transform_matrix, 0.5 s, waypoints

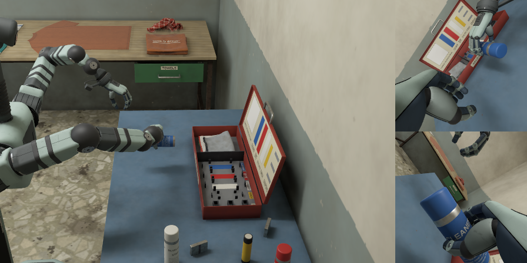R 566 159 140, 14 38 -92, 1 92 38, 34, tips 13 14 104, 18 61 105, 4 62 105, -10 63 102. L 426 299 225, 9 -2 -100, -98 17 -9, 23, tips 13 -21 104, 18 -57 105, 3 -57 105, -11 -57 103. Base. Camera 573 -1405 1132, 9 85 -52, 100 -8 3
right matrix: -0.991 0.006 0.136 0.566 0.058 0.924 0.379 0.159 -0.123 0.383 -0.915 0.140; gripper: 0.034; thumb: 0.013 0.014 0.104; index: 0.018 0.061 0.105; middle: 0.004 0.062 0.105; ring: -0.010 0.063 0.102
left matrix: -0.174 -0.980 0.091 0.426 -0.985 0.173 -0.018 0.299 0.002 -0.093 -0.996 0.225; gripper: 0.023; thumb: 0.013 -0.021 0.104; index: 0.018 -0.057 0.105; middle: 0.003 -0.057 0.105; ring: -0.011 -0.057 0.103
base: 0.000 0.000 0.000

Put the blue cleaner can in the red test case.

right matrix: -0.991 0.006 0.136 0.564 0.058 0.924 0.379 0.159 -0.123 0.383 -0.916 0.141; gripper: 0.019; thumb: 0.014 0.038 0.098; index: 0.017 0.048 0.102; middle: 0.004 0.055 0.103; ring: -0.010 0.059 0.101
left matrix: -0.174 -0.980 0.091 0.425 -0.985 0.173 -0.017 0.299 0.001 -0.093 -0.996 0.225; thumb: 0.013 -0.022 0.104; ring: -0.011 -0.058 0.103
base: 0.024 0.000 0.000
